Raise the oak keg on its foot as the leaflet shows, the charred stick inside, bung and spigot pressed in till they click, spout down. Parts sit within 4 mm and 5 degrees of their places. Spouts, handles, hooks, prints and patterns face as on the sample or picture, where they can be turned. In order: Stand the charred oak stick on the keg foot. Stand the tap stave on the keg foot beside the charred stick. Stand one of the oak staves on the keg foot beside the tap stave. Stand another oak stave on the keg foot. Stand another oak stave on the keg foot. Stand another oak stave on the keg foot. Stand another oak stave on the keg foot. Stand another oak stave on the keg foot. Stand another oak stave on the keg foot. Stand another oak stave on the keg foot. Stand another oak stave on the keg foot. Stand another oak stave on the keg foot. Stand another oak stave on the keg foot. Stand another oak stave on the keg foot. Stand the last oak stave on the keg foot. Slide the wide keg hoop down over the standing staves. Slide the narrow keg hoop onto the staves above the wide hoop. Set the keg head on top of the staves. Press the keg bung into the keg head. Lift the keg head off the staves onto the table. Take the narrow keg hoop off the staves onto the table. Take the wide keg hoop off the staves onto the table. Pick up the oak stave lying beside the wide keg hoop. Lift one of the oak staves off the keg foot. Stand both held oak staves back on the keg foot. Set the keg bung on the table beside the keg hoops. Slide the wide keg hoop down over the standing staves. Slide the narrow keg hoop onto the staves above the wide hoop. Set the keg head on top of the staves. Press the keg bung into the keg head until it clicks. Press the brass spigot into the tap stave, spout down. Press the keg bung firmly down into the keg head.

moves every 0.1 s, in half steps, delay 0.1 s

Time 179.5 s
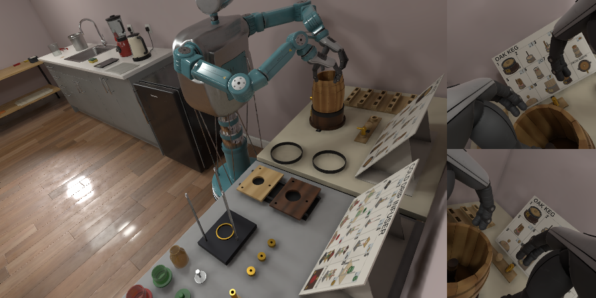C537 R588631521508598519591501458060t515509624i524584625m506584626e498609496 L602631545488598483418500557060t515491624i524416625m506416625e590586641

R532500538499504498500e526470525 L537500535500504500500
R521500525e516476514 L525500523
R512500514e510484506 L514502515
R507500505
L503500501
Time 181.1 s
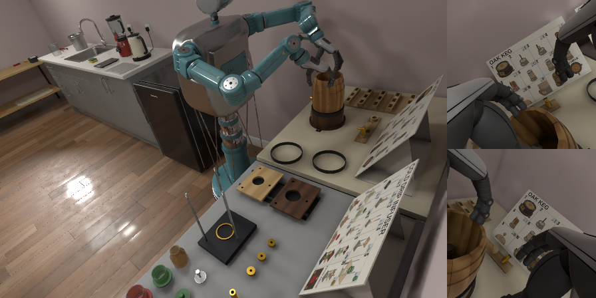C537 R572633508509598519590500457060t515509624i524584625m506584626e483609480 L587630535488598483419500558060t515491624i524416625m506416625e591585629

R429506437 L424502442
R429506437 L425504443
R429506437 L428504444e485496420
R430508439 L431512447e481498425
R430508439 L438520452500502500500e480508432
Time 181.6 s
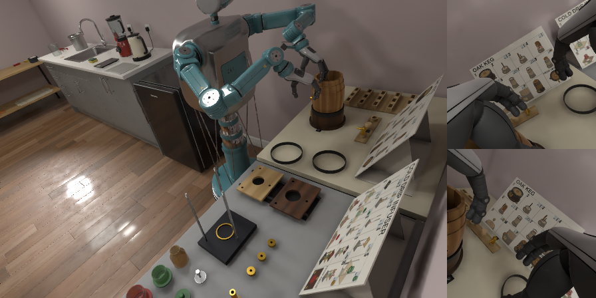C537 R555634493509598519590500457060t515509624i524584625m506584626e461612469 L569631521488598483419500558060t515491624i524416625m506416625e587585608

R434516443 L446536460e481520443
R440528447 L455548467e480526450
R451540455 L463558471
R458556465 L471568477
R468574471 L479580484
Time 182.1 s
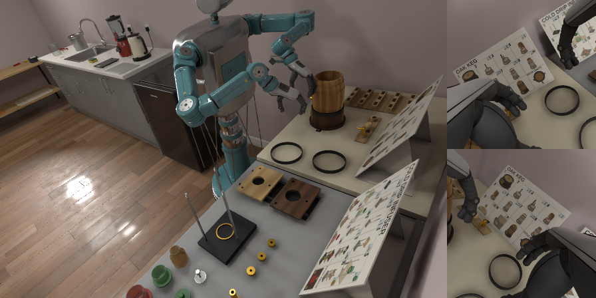C537 R539642480509598519590500457060t515509624i524584625m506584626e442613466 L557643512488598483419500559060t515491624i524416625m506416625e582593595

R474584475 L485588487e483550484
R477588480 L486592489e481548485
R478590482 L486592489e479550486
R477592480 L486592489e478552487
R477590480 L488590490e476550487
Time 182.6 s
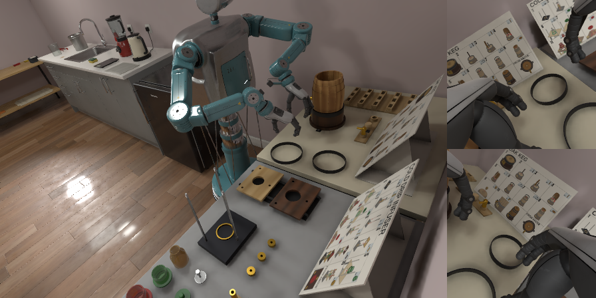C537 R532664474509598519590500457060t515509624i524584625m506584626e433619469 L552667508488598483419500559060t515491624i524416625m506415625e577606591

R477588480 L487582491e474546488
R479584481 L488572493e475542490
R481572485 L492560493e478534491
R485558487 L493550495e480528492
R491540491 L496536496
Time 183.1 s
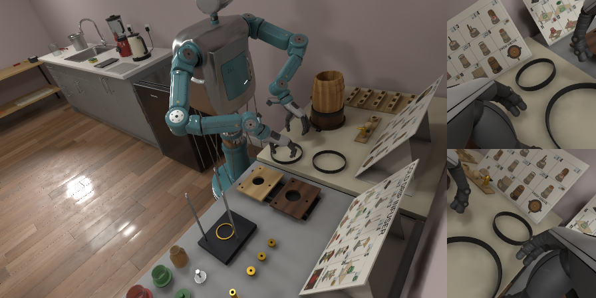C537 R527686469509598519590500457060t515509624i524584625m506584626e429624472 L549686506488598483419500559060t515491624i524416625m506415625e570616588

R496526496 L496524497
hold
hold
R498500501
hold
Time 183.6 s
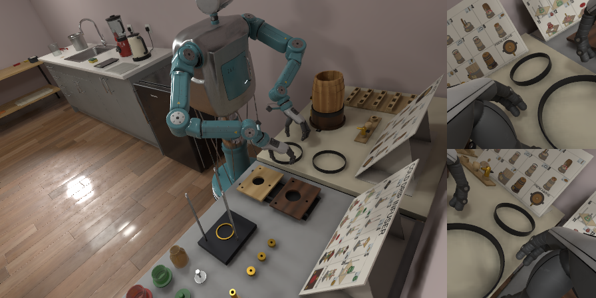C537 R526690468509598519590500457060t515509624i524584625m506584626e429625473 L549690506488598483419500559060t515491624i524416625m506415625e569618588

L500502500
R503506501 L500506500
R501512502 L497512499
R502522504 L496522497
R503528505 L497528495
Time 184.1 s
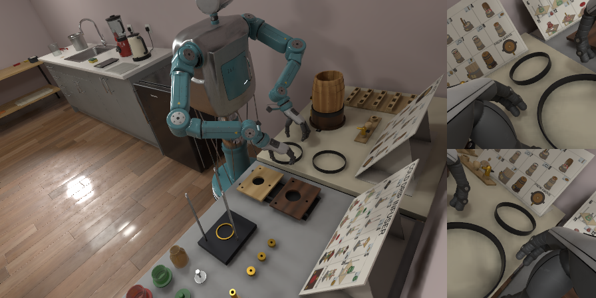C537 R526692468509598519590500457060t515509624i524584625m506584626e430627474 L548692505488598483419500559060t515491624i524416625m506415625e568620588

R504526509 L496526491
R506518513 L493518490
R509510513 L492510488
R509506513 L491504487
R508502512 L491502487
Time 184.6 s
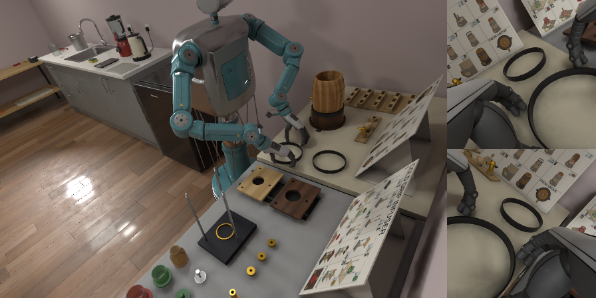C537 R528697471509598519590500457060t515509624i524584625m506584626e432630476 L547697503488598483419500559060t515491624i524416625m506415625e564622586

R505502511 L495502489
hold
Lt505498501
R503500505502500499500t504501501
Rt505501501 Lt507497501
Li501501500
Rt506502500i501499500 L494500496t508496501i501502501
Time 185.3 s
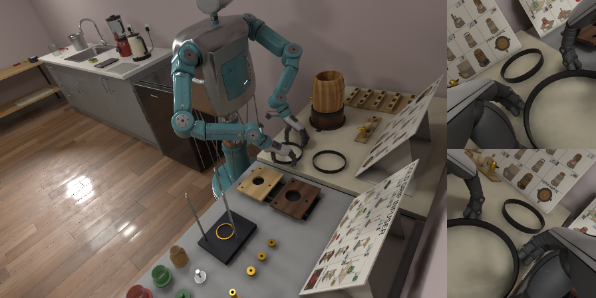C537 R528697472509598519590500456061t512508625i523585625m506584626e432630476 L547698502488598484419500559062t512492624i524415625m506415625e563623585

R502500508t507502500 L493498495t508496501
R505498511i502499500 L492496493t509496501
R506494513t508502500 L491494491t510495500
R507488514e503496496 L490488489e496490488
R507478514t509503500e501492493 L489476487t511494500e501484488
R508468516t510503500e501490493 L489464487t512493500i501502499e505482491
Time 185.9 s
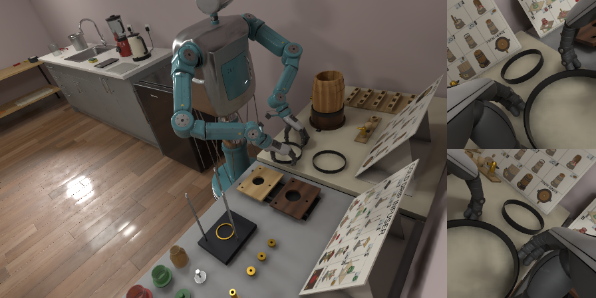C537 R528695472508598518590500456062t511508624i524585625m506584626e432629475 L546696501489598484419500559063t511494624i524415626m506415625e564621584

R511460517t511504500 L489456487t513492500e507480492
R512454519t512504500i502498500 L489450487t515492500e507478492
R509456518t513505501 L488452486t516491500e505478491
R510462520t514506501 L487458487t517490500i501503500
R510474520t515506501 L487470487t518489500
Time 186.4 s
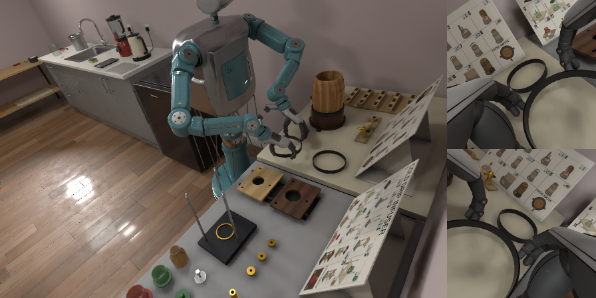C537 R528685472508598517590500456063t511507624i523585625m506584626e431625473 L546686501489598484419500559064t510494624i524415625m506415625e567616584

R510484520t516507500i502497500 L488480486t519489500
R510492520t517507500 Lt520488500
Rt518508500 L488490488t520487500i501504500
Lt521486499
Rt519508500i502496500 Lt522486499
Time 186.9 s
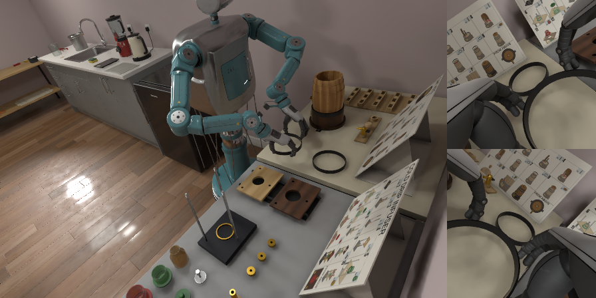C537 R528683472508598517590500456063t511507624i524586625m506584626e430624472 L546684501489598485419500559063t510493624i524415625m506415625e567615584

R511496522t520509500 Lt523486499
R512492523t521509500 L489488487t524486499
R515484526t521510500 L493480490t524485499i501505501
R520472530t522510500i502495501 L496466493t525485499
R525458532t522510499 L501452497t525484498i501506500
R529442537t522510499i502494500 L505438502t526484498i501507500e521466505
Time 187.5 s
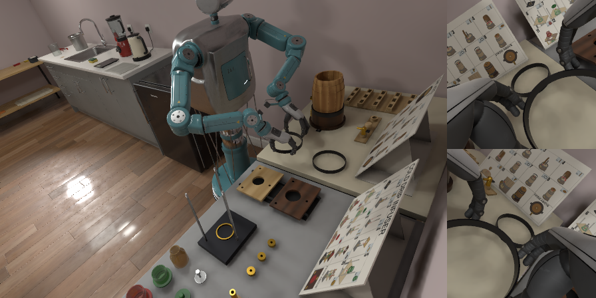C537 R530679473508598517590500457062t512508624i524586626m506584626e432623471 L548680502489598485420500559063t511492624i524414626m506415625e570612586

R535430543t523510499i502493500 L509426505t526484498e525458510
R538420546 L512414507t526484498e527454514
R539414548t524510499 L515408508t527483498i500508500e527452518
R540410549t525511498 L516406510e525450519
R540410549i501493500 L516404510t527482497e522448518
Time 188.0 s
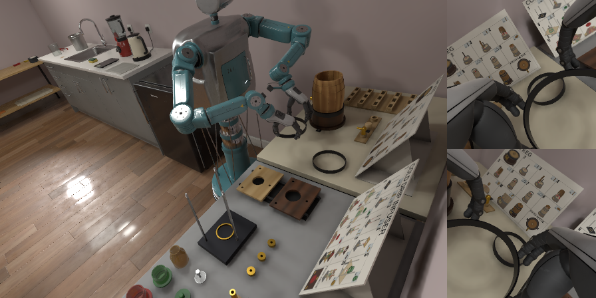C537 R536660478508598517590500457062t512508624i524586626m506584626e439619469 L554661508489598485420500560063t512492624i524414626m506415625e579600592

R540410549 L516404510e521450519
R540412549t526512498i501492499 L516406510t528482496i500509499e517452521
R544418552 L520414513t528481496e513456522
R548428557t527513497 L524424517e514460529
R555444562 L531440522t529480496e516468537
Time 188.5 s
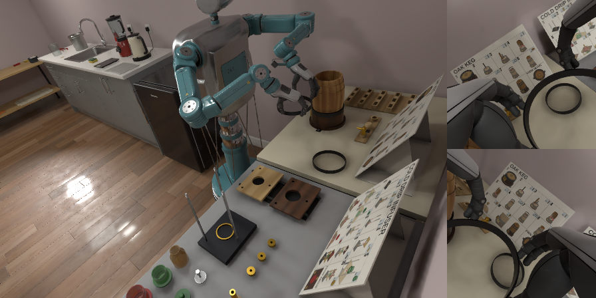C537 R545638485508598517590500457062t512507624i524585625m506584626e453613468 L562639514489598485420500560062t512492624i524415625m506415625e585588602

R561458566t528514498 L538454528i500509500
R569472571t528515498 L545466531
R572484578 L549480536t528480496
R576494581t528516498 L554488540i500510500
R578498582t528516497 L556494541t528479496
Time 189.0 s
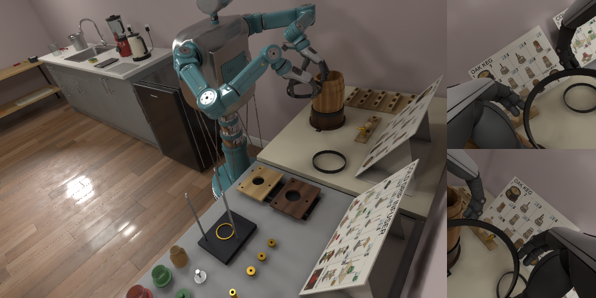C537 R560631497508598518590501457062t513507624i524584625m506584626e473610474 L577631526489598485420500560062t513492624i524415625m506415625e590586620

R579498583t528517497i501493500 L556496541e505496560
R579496583 L554496542e502494557
R579496583t527517497 L554496542t528479496i500510500
R579498583t527518497 L554496542
R573498580e567480563 L550496538i500511499
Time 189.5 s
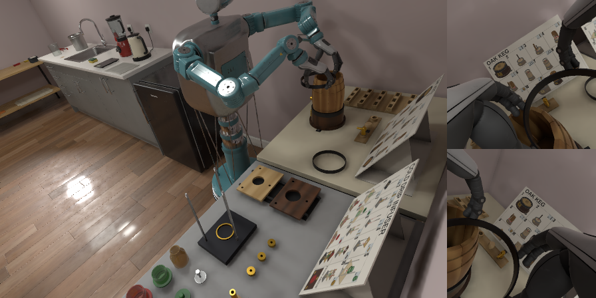C537 R578631512507598518590501457062t513508624i524585625m506584626e491608486 L596631542489598485420500560061t513491624i524414625m506415625e590586639

R568496574i500492500 L545496531
R557496565t527518497 L534496523t527479496i501512499
R547496559e538478546 L523498515
R534496550503502496500e529476531 L511496504i501510500
R524494539t526518497e520480522 L499496494t525482496
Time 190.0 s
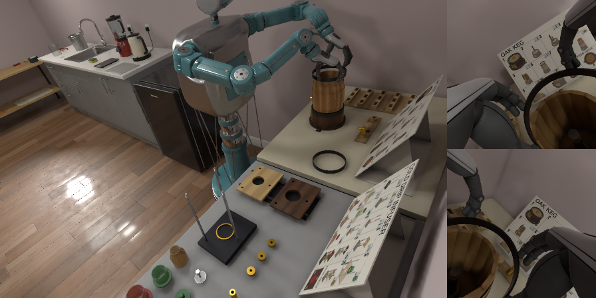C537 R591631522507598517590501457061t513509624i524585625m506584626e501602496 L609631553489598485419500559058t515488624i523416625m506415625e588586648

R516496532i500491500
Rt526519497 Lt525483497
L484496481t524484497
Li501509500
Ri501491500 Lt524485497
hold
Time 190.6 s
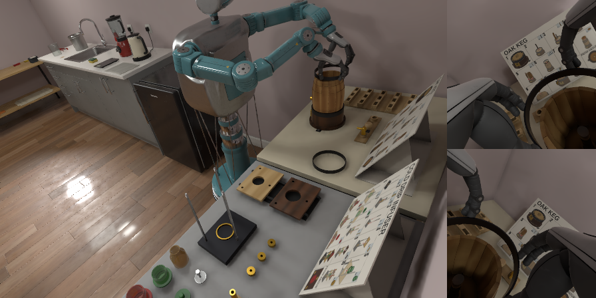C537 R593631523508598517590501457060t513509624i524585626m506584626e501601497 L611631554489598485419500559057t514488624i523416626m506415625e588586649

R505496529t525519497 L482496482t523486497
R500500531 L478502487
R495504531503502496500 L473506491494500501500t523487497
R495508531 L473510491t522487497i502509499
R497510530 L475510490
R503512528 L479514486t521488497
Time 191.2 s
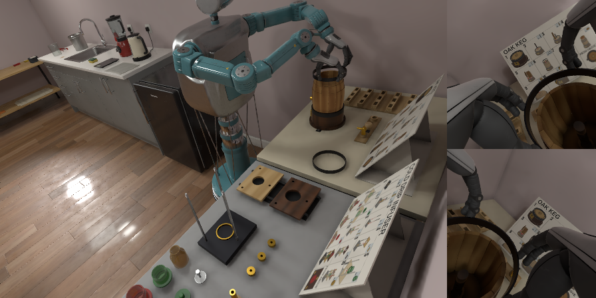C537 R591634525508598517590500456059t514510624i524584626m506584626e500603496 L609634556490598484419501559058t515489624i524417625m506415625e587588651

R506514526t524517497 L481516485t521488498i501508499
R508516525 L482518482t520488498
R505516524 L482518482i501507500
R507516523 L482516482
R507514523t523517497i501491499 L484516481e504500485
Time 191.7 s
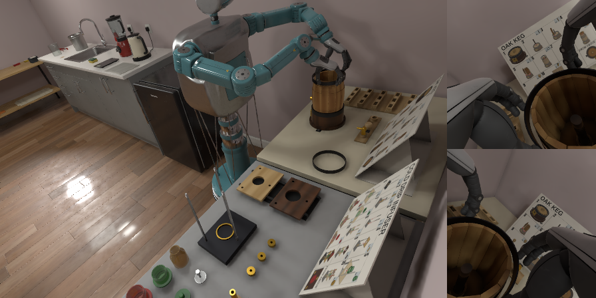C537 R590640525508598516590500456059t514510624i524584626m506584626e499606496 L608639556489598484419501559058t515489624i524417625m506415625e587590652

R508514525 L485516483t519489499
R508514525t523516497 L485514483
R508512525 L483514484i502506500
R507510523503500496500 L484512481t518489499
R507510523 L484512481
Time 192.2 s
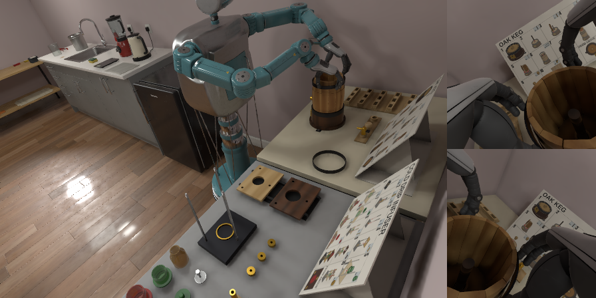C537 R590643525508598516590500456059t514510624i524583625m506584626e499608496 L609643556490598484419501559058t515490624i524417625m506415625e587590651

R507510523t522516497i500492500 L484512481
R507512523 L482512482t518490499i502505500
R507516523 L482516482497500504500
R506520526i500492500 L484518481
R507518528t521514498 L483518484t517492499
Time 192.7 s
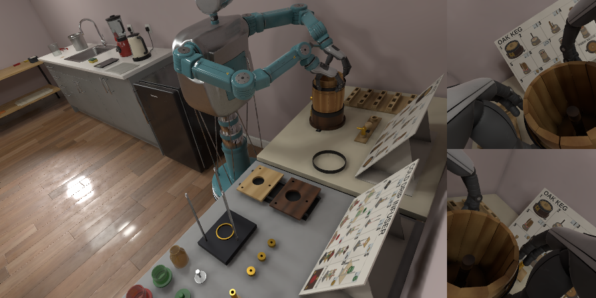C537 R590646525508598517590500457058t515512624i524584626m506584626e498610497 L609647556489598484418501558058t514488624i524416625m506415625e587592651

R508518525 L482516482
R508518525i501492499 L482514482
R506516526t521512498 L482512482t517493499
R506512526t520512498i501493499 L483512484i501507500
R508512525t520512499 Lt517493499
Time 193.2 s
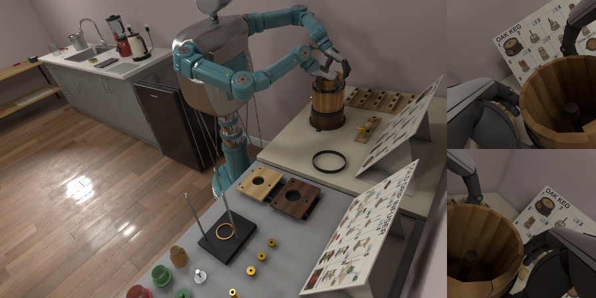C537 R590649525508598517590500457058t515511624i523583625m506584626e498611497 L609649556489598483418501558059t514489624i524416625m506415625e587593651

R508512525 L483512484
Rt520512499i501494500 L483510484t517494500
Rt520512499
hold
Rt520511499i501495501
R505506524t520509499i501497501m500502500 L484506486t518497500i502502500m500497501
R501502515t520506499i502500501m500504499 L487502491t518498500i502500500m500496501
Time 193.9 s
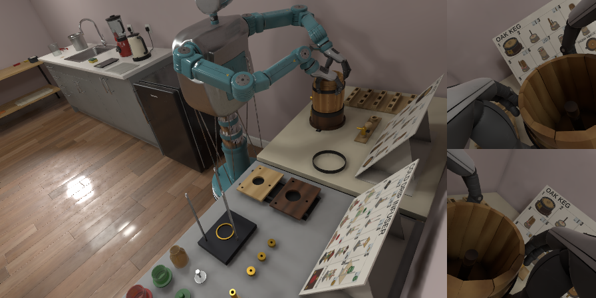C537 R590649525509598516590499457058t514511624i523583626m506585626e498612497 L609649556489598483419501558060t514490624i524416625m506415625e587593651

R496498504t520505500i502501501 L493498499t518499500m500497500
R489496492t519503500i502501501m500502500e489496483 L501496511t517500499i502500500
R485490483t516502499i500501500 L507492519t515501499i501499500
R486482480t511499499i499503499 L510482524t511501499i500498500
R488480481t507497499 L512478523t505502500i499497500
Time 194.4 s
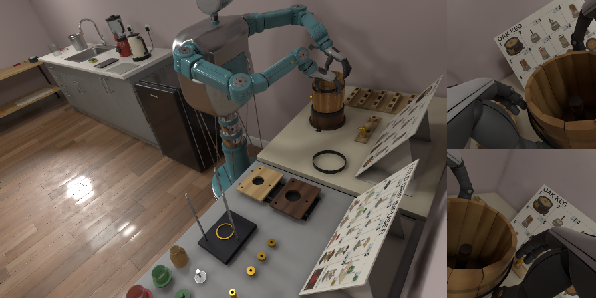C537 R587647521509598518590499457059t531513624i525585626m506588625e495611492 L610648560488598482419501559063t529491624i526415625m506412625e586592655

R493486486t494495501 L509486513t493503501i498497500
Rt487493501i499502500 Lt487503501
R499500498t485494500 Lt487502500
Rt488497500 Lt491501500
hold
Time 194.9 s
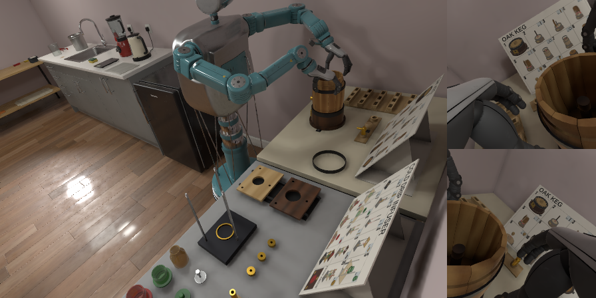C537 R586645520510598518590499456068t518506625i524589626m506588625e494610491 L611646561488598482419501558068t517495625i524412625m506412625e586591656

Lt498500500
hold
hold
R500490500
R500476500
R500454500
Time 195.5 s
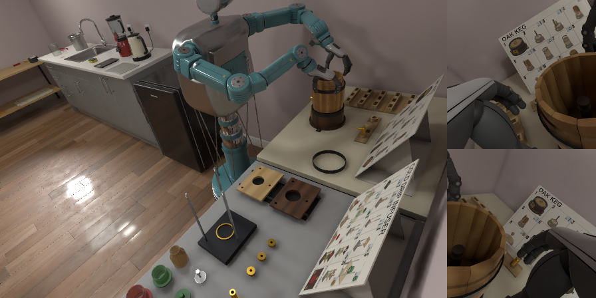C537 R586643519510598518590499456068t515506625i524589626m506588625e494609491 L611646561488598482419501558068t515495625i524412625m506412625e586591656

R500436500
R500438500
R500456500
R500478500
hold
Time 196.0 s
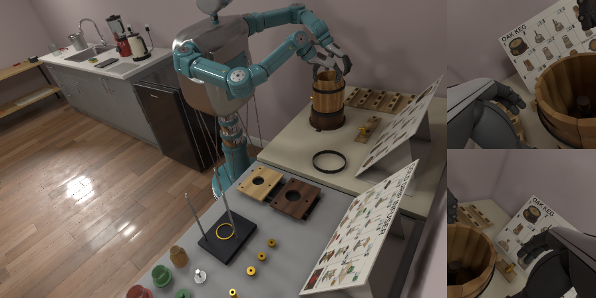C537 R586631519510598518590499456068t515506625i524589626m506588625e496603490 L611646561488598482419501558068t515495625i524412625m506412625e586591656

R500500500
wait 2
B507496506
B519489517
B531483527
R504504494 B536481531
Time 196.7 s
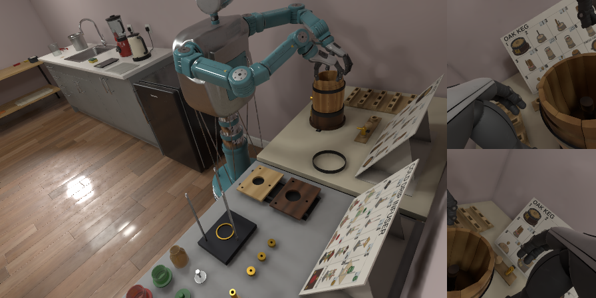C537 R591630518509598518591499459068t515506625i524589626m506588626e504603484 L614646561489598482417501556068t515495625i524412625m506412625e586591654

B531483527
B518490515
hold
hold
hold
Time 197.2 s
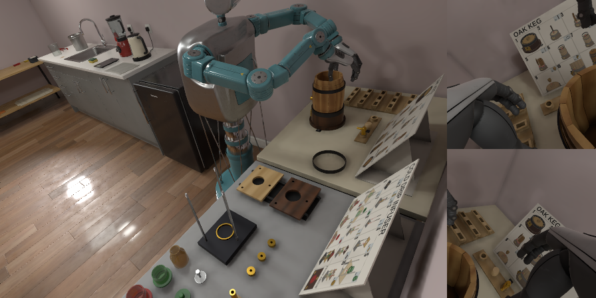C537 R600630515508598519594499465068t515506625i524589626m506588626e513603477 L621646559490598481414501550068t515495625i524412625m506412625e586591651

hold
hold
hold
Rt500498500 L500498500t500501500
R497500490t500502500i500496500m500496500 L500488500t500497500i500504500m500504500
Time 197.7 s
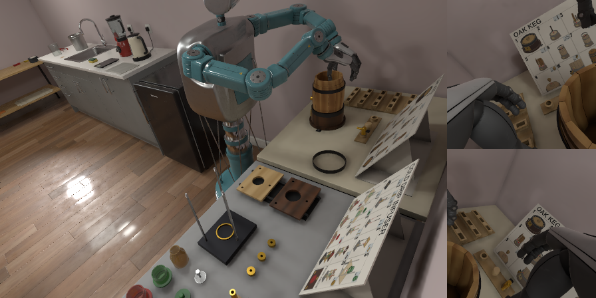C537 R600631515508598519594499465068t515506625i524589626m506588626e513603477 L621646559490598481414501550068t515495625i524412625m506412625e586591651

R494502479500498500500 L500474500
R487504464500496500500i500496500 L498452496m500503500
R481504447500494500500t500502500 L495436489t500497500i500502500m500502500
R475504432500494500500t500503500m500497500 L485440470500498500500t501482499i500509500m500509499
R473506422500492500500t501518498i500492499m500491498 L471458445500494500500t500499500i500501500m500501500
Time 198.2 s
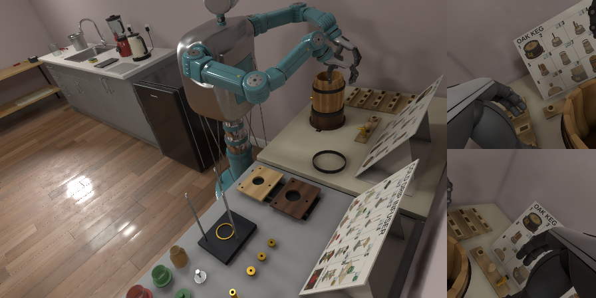C537 R597631506507598519595499468062t516508625i524584626m506584626e507605470 L620635557490598481413501550060t515491625i524416625m506416625e587588649

R471510419501492502500t500501500i500500499m500501500 L461478421500492500500i500498500m500498500
R473508418501492502500i500501500 L454492407500492500500e529492410
R471508419500492500500t499492500 L450500400500490500500e525492398
R470506417502492499500m500502500 L448500399500490500500e518496388
R470506417500492500500 L445500398500490500500e510500386
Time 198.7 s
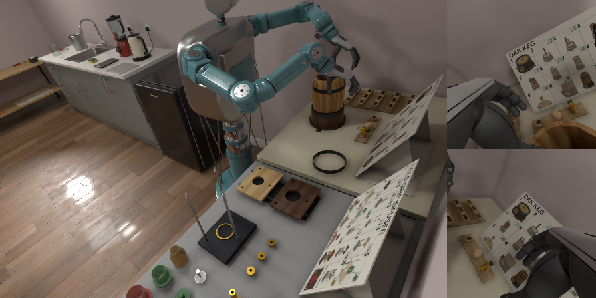C537 R589633484506598519597499475059t515510625i524584625m506584625e494607459 L609631535491598481410501543060t515490625i524416625m506416625e594586626

R473508418500492500500 L448500399500490500500e501498386
R472512420501492502500 L449500398500490500500e491498384
R472518425501492502500 L448500399500492500500e482498386
R476528434500494500500 L448504401500492500500e473500386
R481540443500494500500 L451508406500490500500e465502394
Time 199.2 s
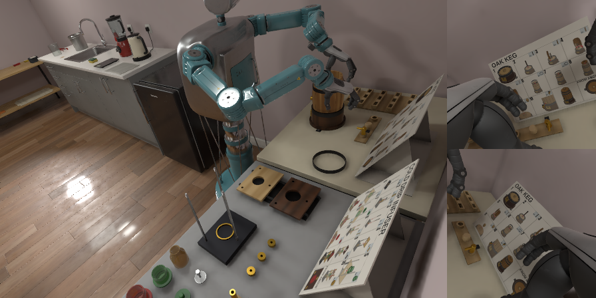C537 R581637463504598520598500483060t515509624i524584625m506584625e485607453 L595631508493598480406500535060t515490625i524416625m506416625e590586595

R483554453 L456522417500492500500
R488564461500496500500 L464538431500494500500
R490574471 L472562449
R493580477500498500500 L481580462497496499500
R491584478500498500500 L488598477e477548471
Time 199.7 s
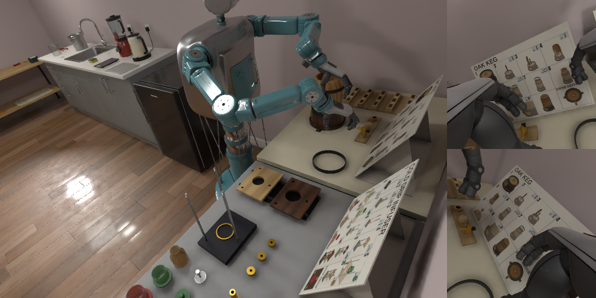C537 R578653453503598521599500486060t515509624i524584625m506584625e481614454 L585641489494598481404500530060t515490625i524416625m506416625e581593577

R491584478500498500500 L492608484
R491584478500498500500 L494612487500500500500
R494584479 L492612488
R494580479497498499500 L495610489500498500500
R492576479 L495604489
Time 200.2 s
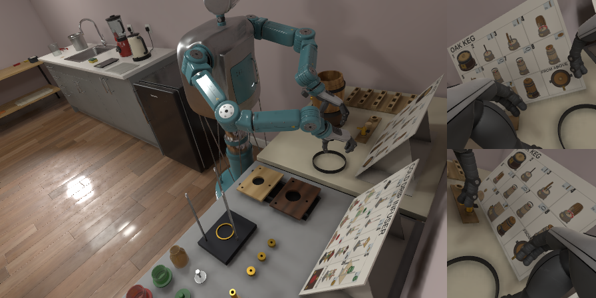C537 R575675447502598521599500488060t515509624i524584625m506584625e482622459 L583670485494598480404500528060t515490625i524416625m506416625e573609571

R494564483500498500500 L496588491e457568490
R496552487 L495570494e460560495
R497536490 L496548497e471538495
R497522495 L498528496e480520496
R499510498 L499512498
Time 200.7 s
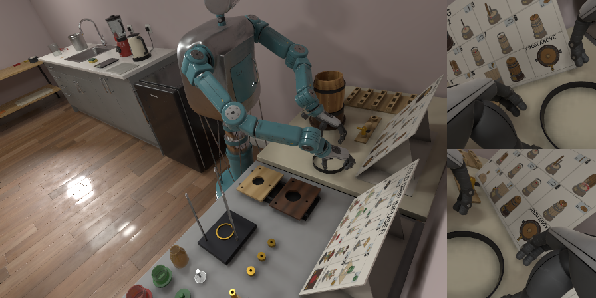C537 R574689443502598521599500489060t515509624i524584625m506584625e487625463 L582689483494598480404500528060t515490625i524416625m506416625e564621569

R499504498 L500506500
hold
hold
R501504502 L500504500
R501510502500498500500 L499510498
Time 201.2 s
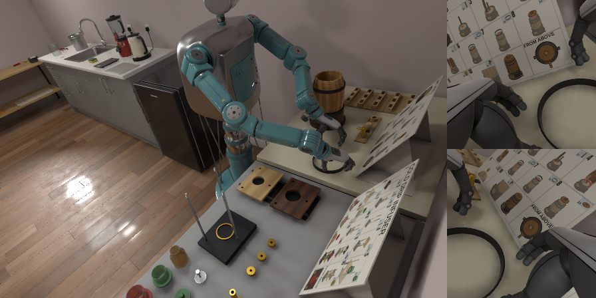C537 R574690443502598521599500489060t515509624i524584625m506584625e487625464 L582690483494598480404500528060t515491625i524416625m506416625e564621569

R502520504 L500520496
R501526506 L499526494
R502526508 L498526492
R502520513 L497520490
R503512514 L496512487
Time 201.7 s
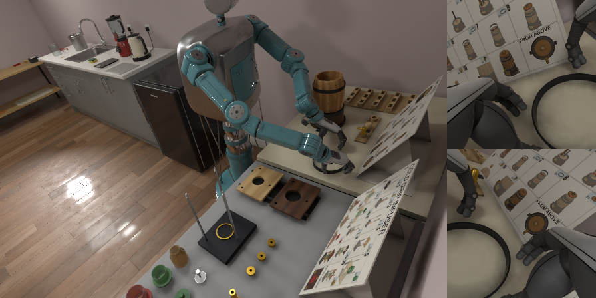C537 R574696444502598521600500490060t515509624i524584625m506584625e490626467 L581696481494598480404500528060t515490625i524416625m506416625e558623566

R503506514 L496506487
R504502512 L497502486
R503502510 L497500490
L496500493
Rt503501500i501500500 L497500495t503498500m500501500
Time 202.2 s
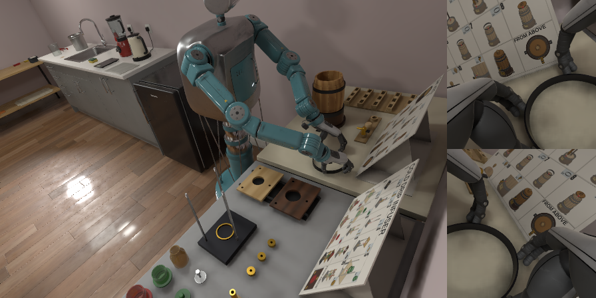C537 R575697447502598520600500490061t513509624i523584625m506584625e489627467 L581697479494598480404500527061t512492625i523415625m506416625e554623563

Lt503491500i500505500m500504500
Rt504501501i501500500 Lt504483499i500508500m500508499
Lt504480498i500510499m500509498
R501504506t505502501 L498502496t505487499i500507500m500504499
L497504495t505491499i500509499m500504500
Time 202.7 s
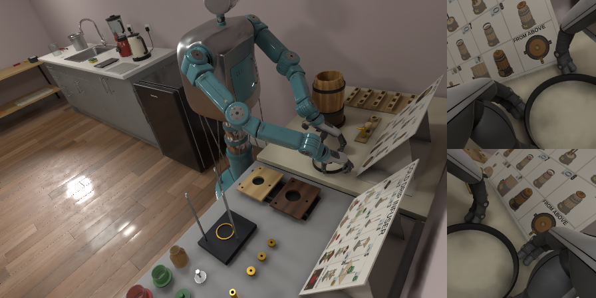C537 R575697447502598520599500490062t513508625i523585625m506584625e489627467 L581697479494598481404500527046t511482624i523419625m506424624e554623563

R501504511t504508500i500496500m500496500 L496500491t505495500
R503502514t503519498i500490499m500491498 L494498487t505497500i501505500m500502501
R504496516t504530495i500484499m500486497 L493492486498500501500t505499500i501504500m500499501
R504490518t505526496i500486499m500490498e490496489 L490484485t506499500i501503500
R505478520t507518497i501487499m500493499 L490472485t507499501i501502500
